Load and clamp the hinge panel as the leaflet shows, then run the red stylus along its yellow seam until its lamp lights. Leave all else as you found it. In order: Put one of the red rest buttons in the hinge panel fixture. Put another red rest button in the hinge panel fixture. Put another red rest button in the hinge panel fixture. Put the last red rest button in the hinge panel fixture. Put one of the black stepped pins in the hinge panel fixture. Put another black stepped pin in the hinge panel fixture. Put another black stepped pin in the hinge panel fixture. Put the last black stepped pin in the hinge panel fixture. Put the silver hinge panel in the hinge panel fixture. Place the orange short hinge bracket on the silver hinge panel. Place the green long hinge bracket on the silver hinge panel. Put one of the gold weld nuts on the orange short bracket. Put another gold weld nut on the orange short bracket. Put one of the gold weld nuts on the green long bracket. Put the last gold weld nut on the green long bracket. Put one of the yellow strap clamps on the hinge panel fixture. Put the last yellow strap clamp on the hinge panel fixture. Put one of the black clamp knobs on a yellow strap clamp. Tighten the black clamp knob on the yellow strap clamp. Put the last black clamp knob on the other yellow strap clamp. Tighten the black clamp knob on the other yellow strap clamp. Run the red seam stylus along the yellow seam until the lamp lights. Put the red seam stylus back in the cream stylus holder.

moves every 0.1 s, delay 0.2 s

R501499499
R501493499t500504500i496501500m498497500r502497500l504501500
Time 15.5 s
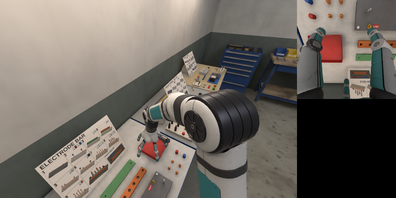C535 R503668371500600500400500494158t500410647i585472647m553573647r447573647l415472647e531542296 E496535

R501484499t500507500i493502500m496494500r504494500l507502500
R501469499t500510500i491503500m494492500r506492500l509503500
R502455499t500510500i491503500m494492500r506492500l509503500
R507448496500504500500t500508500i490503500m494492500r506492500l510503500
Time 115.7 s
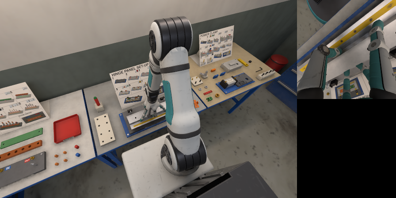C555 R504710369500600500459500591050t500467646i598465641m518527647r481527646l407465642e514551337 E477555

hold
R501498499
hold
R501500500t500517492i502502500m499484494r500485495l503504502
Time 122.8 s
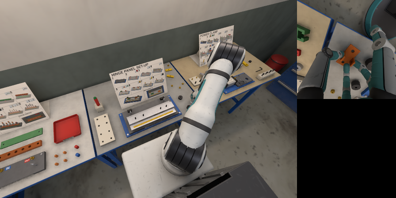C555 R595723399500600500400500506029t500477646i590470645m514522646r489514643l406470643e567576349 E477555

R484470495500509500500
R473469492500515500500
R463473488500522500500
R456478485500526500500
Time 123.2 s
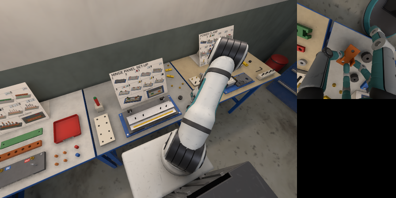C555 R592715398500600500401500513029t500477646i589471645m514522646r489514643l407470644e564569346 E477555

R453481485500527500500
R453481485500528500500
R453481485500528501500
R454481485500527501500
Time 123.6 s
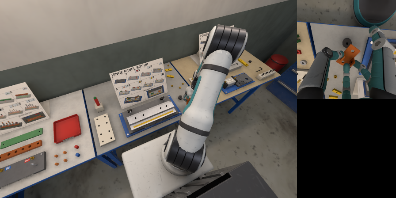C555 R574705393501600501412500547029t500477646i589471645m514522646r489514643l407470644e554557341 E477555

R454481485500527501500
R453482485500528501500
R453485485499529501500
R453490485499528500500
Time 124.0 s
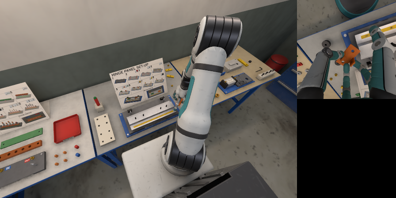C555 R554698387501600501438500578029t500477646i589471645m514522646r489514643l407470644e542548335 E477555

R455498486500527500500
R463505489500522501500
R477510492500515501500t500506497m497489496l499500499
R489509496500508501500
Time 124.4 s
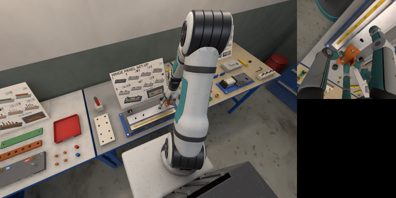C555 R535694381501600500475500597029t500477646i589471645m514522646r489514643l407470644e532543330 E477555

R497504498
Rl502500501
hold
hold
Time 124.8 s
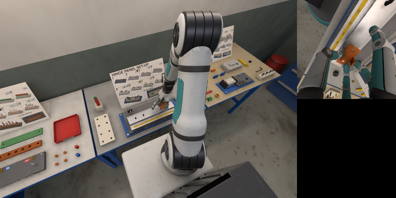C555 R528697379501600500489500599029t500476646i589471645m515521647r489514643l407470644e529544331 E477555

hold
hold
R501500500
hold
hold
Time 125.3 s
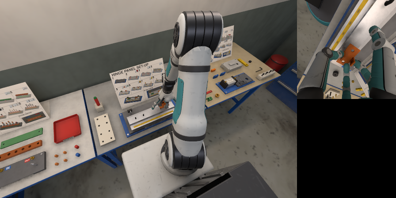C555 R528697379500600500489500599029t500476646i589471645m515521647r489514643l409470645e529544331 E477555

hold
R501503499m495490495
R502506499500501500500
R502508499
R501508499
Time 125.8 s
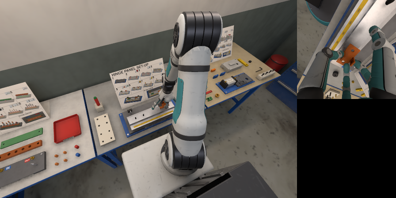C555 R528699379500600500489500599029t500476646i589471645m515521646r489514643l409470645e529545332 E477555

R500509499
R500510498
R501509499
R501508499
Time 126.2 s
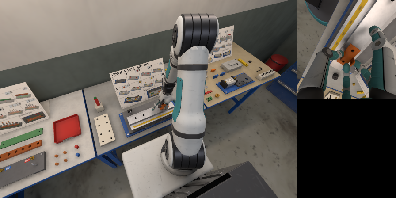C555 R528703379500600500490500599029t500476646i589471645m515521646r489514643l409470645e529547335 E477555

hold
hold
hold
Rt500505498m497493497
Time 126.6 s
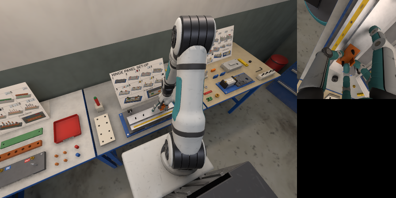C555 R528706379500600500490500599029t500476646i589471645m515521646r489514643l409470645e529550338 E477555

Rt500502499m499498499
Rt500499500m500501500
Rr499501500
Rt500499500m501500500
Rt500499500m501500500r499502500
Rt500497500m502502500r498503501
Rt500493500i508498496m504506500r495508502l493498496
Rt500494500i513496492m504505500r494509502l487496492
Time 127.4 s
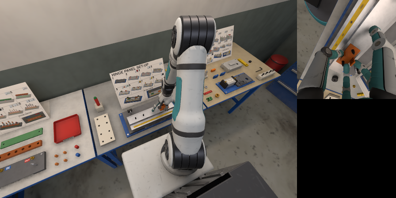C555 R528706379500600500490500599033t500474647i589471645m516523646r489516643l409470645e529550338 E477555

Ri513496492m502503500r494508502l487496492
R500498499i513496491m501500500l488496491
R500492499i510497493l491497493
R501483499i508498494l493498494
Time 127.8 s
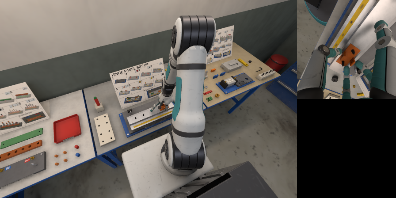C555 R528706379500600500490500599048t500467647i601467638m519527646r482525646l397466637e529550338 E477555

R501470500i506498495l495499495
R501460499l497499497
R500454499
R500452499
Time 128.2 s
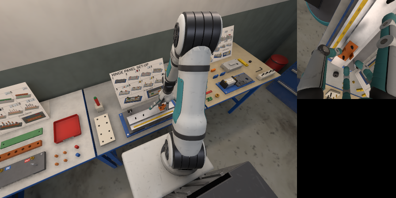C555 R528696379500600500490500599049t500467647i612464630m520527646r481526646l389464631e529545332 E477555

R500452500
R501452499
R501453499
R501456499
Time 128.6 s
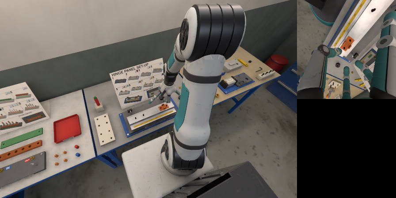C555 R528676379500600501490499599049t500467647i613463629m520527646r481526646l387463629e529536316 E477555

R501467500
R501479500
R501490500
hold
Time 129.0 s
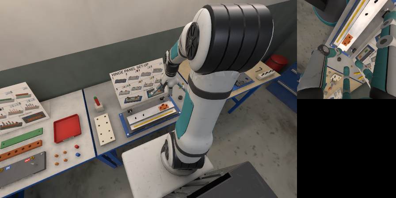C555 R528660379500600501490499599049t500467647i613463629m520527646r481526646l387463629e530531302 E477555

R500499500
hold
B501500500
R501500499 B506497500
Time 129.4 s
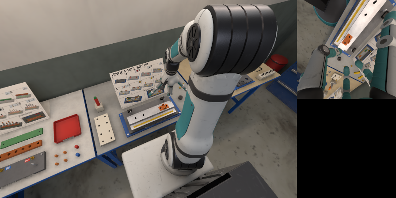C555 R528658379500600500490500599049t500467647i613463629m520527646r481526646l387463629e530530301 E477555

B516492500
B526486500
B535481500
B542477500
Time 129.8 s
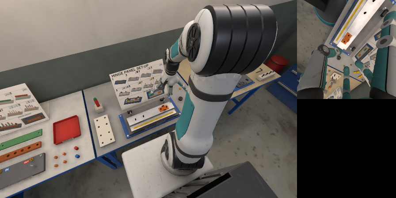C555 R528658380500600501490499599049t500467647i613463629m520527646r481526646l387463629e530530301 E477555

B547475500
B547474500
B545476500
B540478500
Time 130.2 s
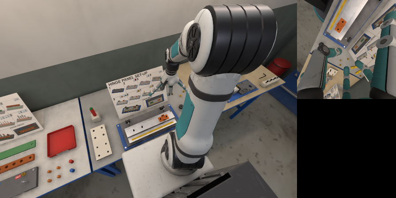C555 R528658379500600500490500599049t500467647i613463629m520527646r481526646l387463629e529530298 E477555

B533482500
B524487500
B513494500
hold
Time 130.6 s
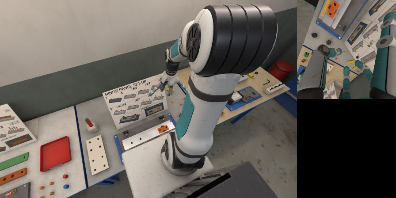C555 R528658378500600500490500599049t500467647i613463629m520527646r481526646l387463629e529530298 E477555

hold
hold
hold
hold
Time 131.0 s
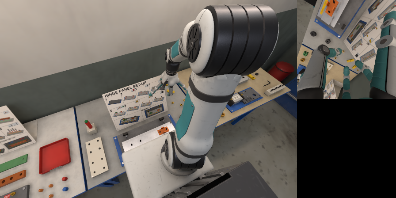C555 R528658379500600500490500599049t500467647i613463629m520527646r481526646l387463629e530530300 E477555

hold
hold
hold
R499497508501499500500
R497494519502498500500
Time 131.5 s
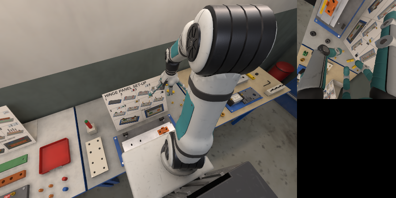C555 R528658379500600500490500599049t500467647i613463629m520527646r481526646l387463629e530530301 E477555

R494490533502497500500
R492488544503496500500
R490487551504495500500
R490488552505495500500
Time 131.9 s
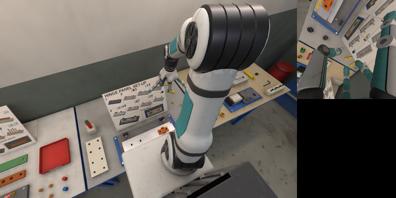C555 R527656387501600502487498599049t500467647i613463629m520527646r481526646l387463629e529531305 E477555

R490490552505495499500
R490494552505495499500
R490501552505495500500
R491510550505495500500
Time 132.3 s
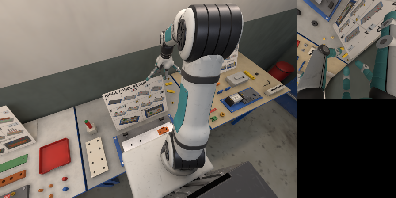C555 R522651409501600508480493598049t500467647i613463629m520527646r481526646l387463629e527536317 E477555

R492522544504495499500
R493534537504496499500
R495543530504497500500
R496548524503498500500
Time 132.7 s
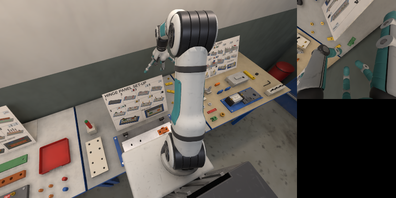C555 R518655431501599513472488595049t500467647i613463629m520527646r481526646l387463629e525546333 E477555

R497551518503498500500
R498553513
R498553510502499500500
R499554508
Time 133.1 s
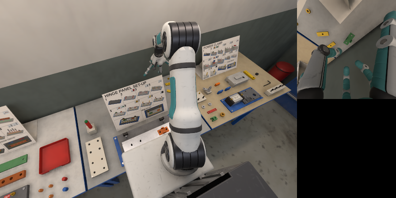C555 R515676442501599517469485594049t500467647i613463629m520527646r481526646l387463629e523559346 E477555

R499554507502499500500
R499551506
R499539504
R500526502
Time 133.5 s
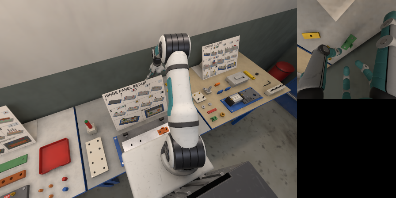C555 R514699447501598518467483593049t500467647i613463629m520527646r481526646l387463629e522573356 E477555

R501512501
hold
R500499499
hold
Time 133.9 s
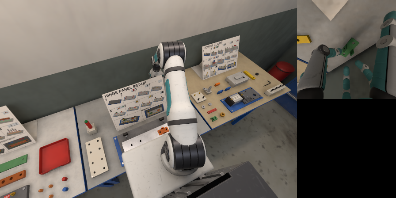C555 R514712449501598519467483593049t500467647i613463629m520527646r481526646l387463629e522582361 E477555

hold
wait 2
R501498498
hold
hold
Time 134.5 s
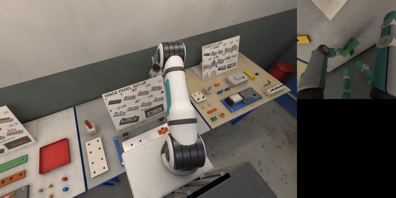C555 R514712449501598519467482593049t500467647i613463629m520527646r481526646l387463629e522582361 E477555

hold
R500506501
R499513503
R499521504
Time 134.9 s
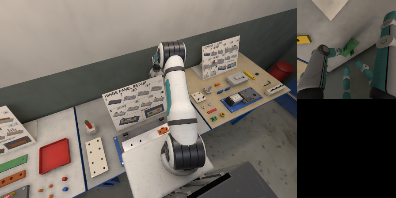C555 R514711448501598519467482593049t500467647i613463629m520527646r481526646l387463629e522582361 E477555

R499524504t500502500m499499500
R499521502t500505500m497496500r502497500
R499513500501499500500t500505500m495494500r504494500
R500506499t500505500m497496500r502497500
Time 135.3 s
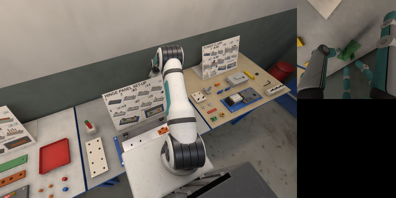C555 R514720450501598519467483593049t500468647i613463629m519526646r481526646l387463629e521589363 E477555

Rt500505500m499500500r502497500
Rt500504500m501501500r502497500
Rt500501500
Rt500502499m498497499r501499500l501500501
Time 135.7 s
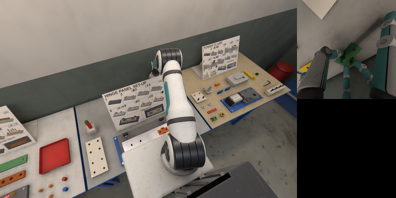C555 R513724451501598519466482592038t500474647i613463629m516523647r484522646l387463629e521592364 E477555

Rt500505497i497501502m496494497r502498498l504502504
Rt500508496i494502506m495492497r503496497l506502505
Ri494502505l506502505
R501497499t500507497i494502505l506502505
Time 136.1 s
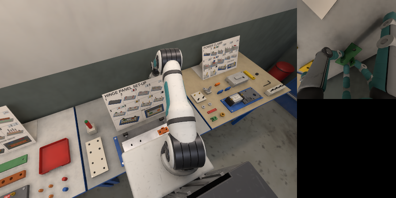C555 R513724450501598519466482592034t500476646i611464631m516523646r486519645l389464631e521592364 E477555

R500489499i494502505m496492497l506502505
R499478499i494502505l506502505
R494464495500501500500i494502504l506502504
R489453491i495502504m496491496l506502504
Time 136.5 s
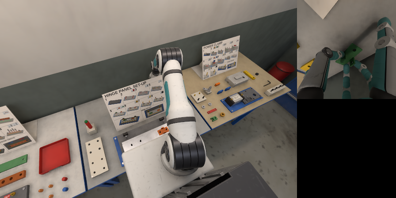C555 R513721450501598519466482592031t500477646i604466637m515523647r488516643l397466637e521591364 E477555

R483448487
R479449484499501500500i497501502l504501502
R477451483i500500499l503501502
R476452482500501500500
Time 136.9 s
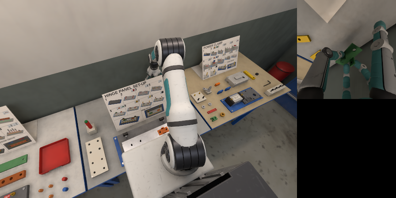C555 R508702446501598520467482593031t500477646i599468641m515523647r488516643l403468641e519577358 E477555

R475453480500501500500l503501501
R473456478499502500500l501500500
R470462475499502500500l501500500
R466467471500502500500l503501501
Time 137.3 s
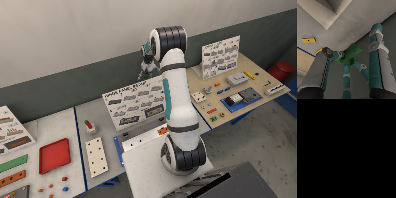C555 R497682439502598520469482593031t500477646i595469643m515523646r488516643l407470644e515561347 E477555

R465469468500502500500
R465470467499502500500
R466471467499502500500
R467472466500502500500
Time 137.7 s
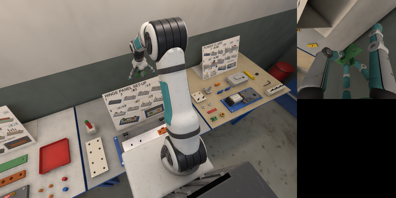C555 R483668426502598520472482594031t500477646i595469643m515523646r488516643l410471644e511551336 E477555

R467473465500502500500
R467474463499502500500
R467478461499502501500
R467483460500502501500
